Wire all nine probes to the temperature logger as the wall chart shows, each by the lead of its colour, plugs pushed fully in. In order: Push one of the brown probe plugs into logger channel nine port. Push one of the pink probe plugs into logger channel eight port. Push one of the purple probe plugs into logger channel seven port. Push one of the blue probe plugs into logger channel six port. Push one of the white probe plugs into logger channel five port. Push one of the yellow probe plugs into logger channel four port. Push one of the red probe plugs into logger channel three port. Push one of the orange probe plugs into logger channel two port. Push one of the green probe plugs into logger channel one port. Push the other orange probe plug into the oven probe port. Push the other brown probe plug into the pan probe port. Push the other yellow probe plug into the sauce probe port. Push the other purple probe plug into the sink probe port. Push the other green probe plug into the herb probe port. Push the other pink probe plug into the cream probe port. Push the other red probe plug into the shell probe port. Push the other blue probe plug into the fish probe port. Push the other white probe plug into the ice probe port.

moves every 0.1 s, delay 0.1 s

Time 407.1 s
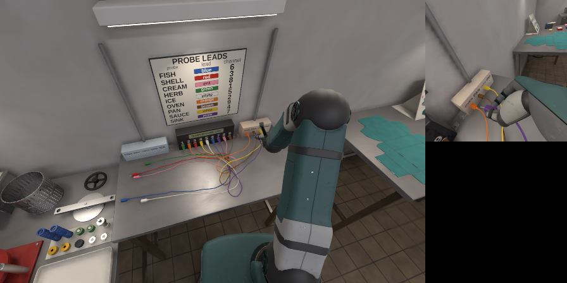C549 R565669410452565559587524543000t517537624i516558625m506545563e556556318 E500548

R542525524500508502500
R540527523500507502500
R538528523499506501500
R535528524500505501500
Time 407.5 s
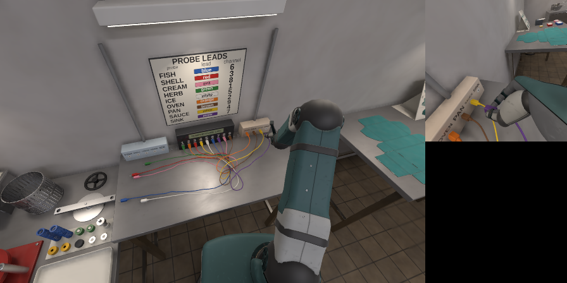C549 R582679421457564563590527533000t517537624i516558625m506545563e564568327 E500548

R529525526500504501500
R517518527
R505512526500500500500
R498507522500499500500
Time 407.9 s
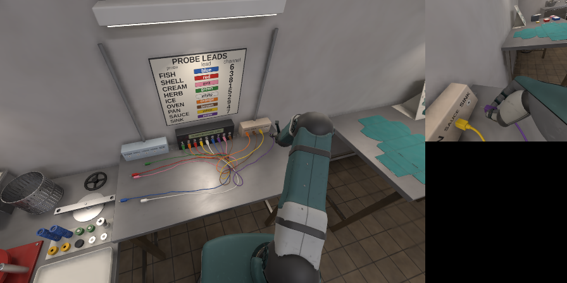C549 R593690433460564565592529528000t517537624i516558625m506545563e569583334 E500548

R497504516501499500500
R499502508t502528488i506470485
Rt501521492i504477490m500500499
Rt500513496i503484494
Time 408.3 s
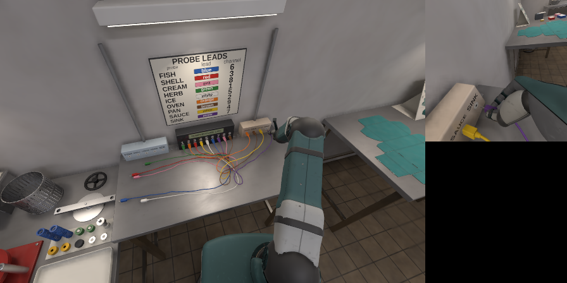C549 R592692440459564565591529529000t517537624i516558625m506545563e569589337 E500548

hold
Rt501515495
hold
hold
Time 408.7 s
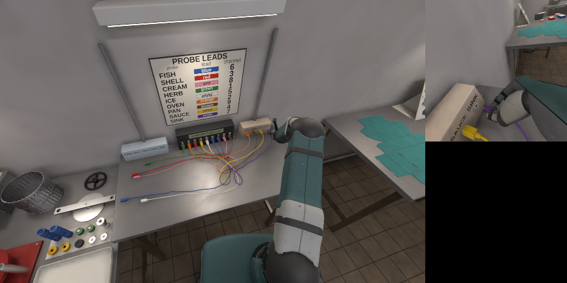C549 R592692440459564565591529529001t517536625i517558626m507545562e569589337 E500548

hold
hold
R500500503499500501500
R499499506498501502500
R499499506498501502500
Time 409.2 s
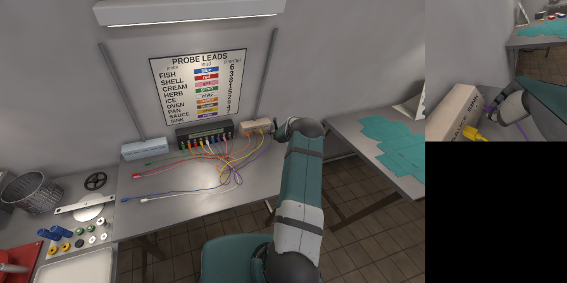C549 R592692441458564564591530528001t517536625i517558626m507545562e569589337 E500548

R499499505499500501500
R499500505
R499500505
R498501505
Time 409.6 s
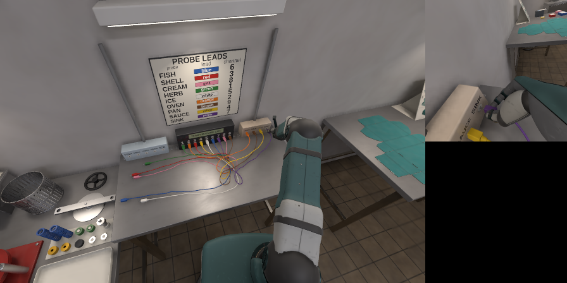C549 R592692443458565564591532528001t517536625i517558626m507545562e568591338 E500548

R498500504
R499499503t503517494i502482493m500500501
R499500502500500500500t503520492i503479491
Rt504523491i505477490
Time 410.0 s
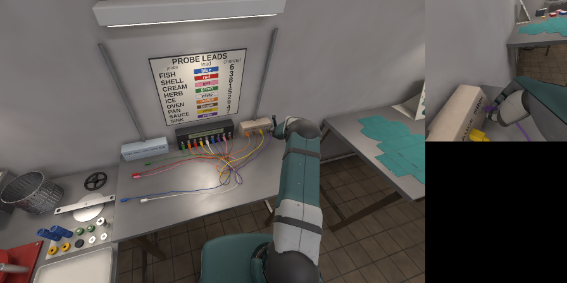C549 R591692445457564563590532528001t516536624i516558625m507545562e568592338 E500548

R500500502t504526489i505474488
Rt505530486i507469484
R498499503t505532485i507468483
R497499505500500501500
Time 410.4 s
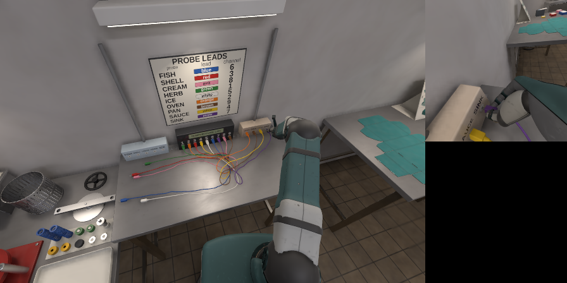C549 R591692445457565563590533528000t517536624i516558625m507545563e568592338 E500548

R496499506
R496499506500500501500
R495499508
R494499509
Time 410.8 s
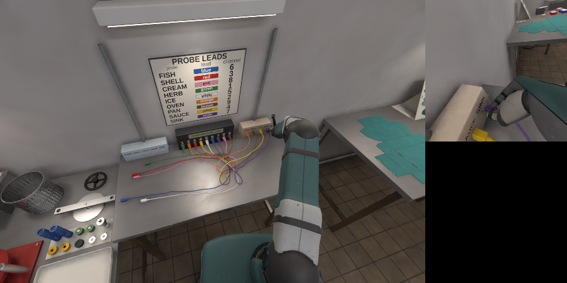C549 R590692446457564563590534527000t517537624i516558625m507545563e567593339 E500548

R494499510
R494499510t503531484
R493499510
R494499506500500500500
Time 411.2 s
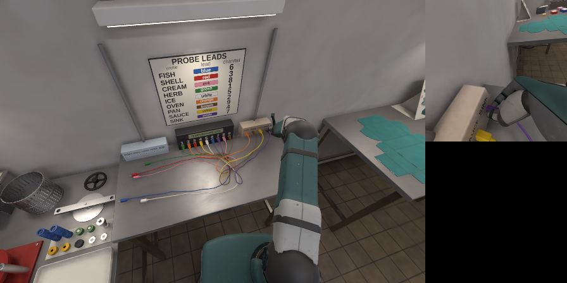C549 R589691447456564563590534527000t515538624i516559626m507545563e567594339 E500548

R495499505
hold
R495500505t503522490i505473488
R497500503t501508497i501490497
R498500500501500500500t500499500i500501500
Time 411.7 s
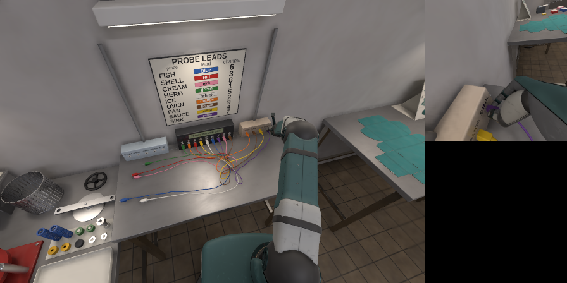C549 R589691448456564563590535527000t514539623i515560626m507545563e567594339 E500548

R499500500t500497500i500503500
R499501500500500500500t500495500i500504499
Rt501492501i500503499m500498503
R500500500m500497505
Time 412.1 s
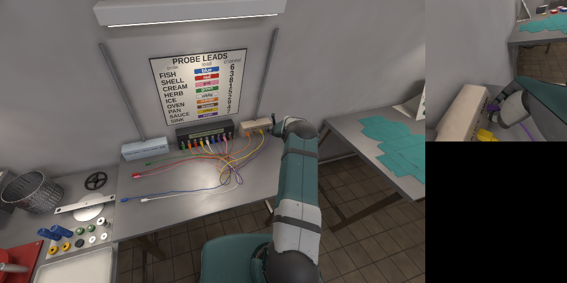C549 R590691447456564563590535527005t514535623i515565626m507545563e567594339 E500548

Ri499500500m500500506
Ri500499500m500500504
R502496496t500497500i500501500
R506488489500501500500i500501500m500500502
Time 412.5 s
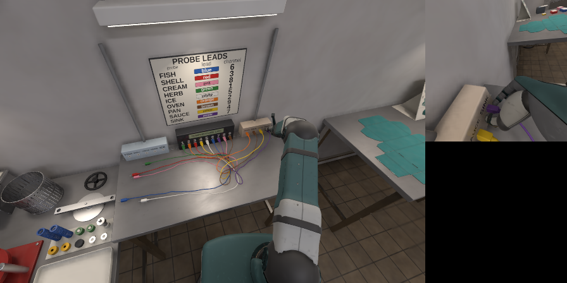C549 R590691447456564563590535527010t515530624i515566625m507543569e567594339 E500548

R509477482500501499500m500500502
R508469477500501498500m500500502
R501465475500499498500m500500502
R492464473499497497500m500500502
